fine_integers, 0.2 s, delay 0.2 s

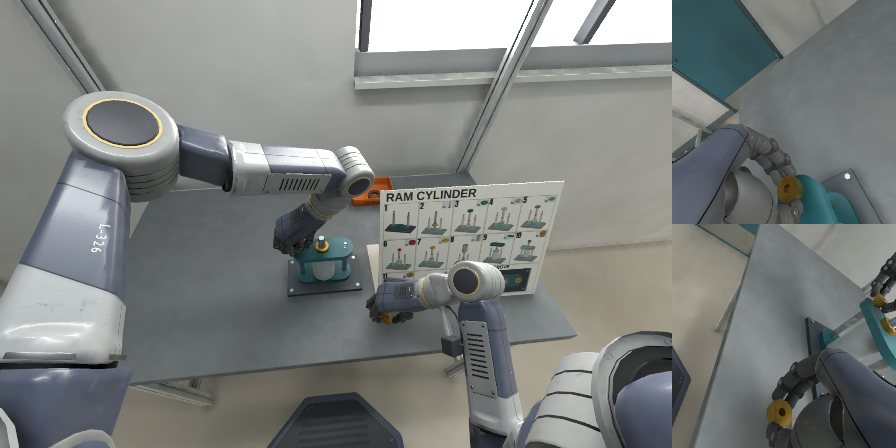R 315 -144 52, 0 0 -100, 33 94 0, 20, tips 15 29 124, 24 64 125, 6 64 125, -10 43 56, -22 42 51. L 464 51 155, 0 0 -100, 12 -99 0, 20, tips 15 -29 124, 24 -64 125, 6 -64 125, -10 -40 64, -21 -39 57. Base. Head -5 50. Camera 110 -7 648, 64 -5 -77, -9 -100 0
31506,-14368,5181,5314,30935,19,2015,1455,2921,12364,2351,6428,12469,596,6444,12478,-1008,4310,5573,-2181,4176,5126,46412,5142,15492,31354,1827,-11,2037,1542,-2872,12414,2353,-6417,12507,636,-6402,12496,-975,-3992,6429,-2092,-3892,5741,0,0,0,-857,8716

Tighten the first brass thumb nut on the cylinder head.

31496,-14389,5187,5315,30932,3,542,1521,4486,11904,2280,5630,12292,588,5601,12257,-1021,4341,5546,-2141,4173,5131,46369,5192,15457,29371,-11122,-4,537,1651,-4586,11911,2253,-5527,12304,544,-5607,12171,-966,-3981,5959,-2055,-3897,5397,16,-18,0,-849,8713
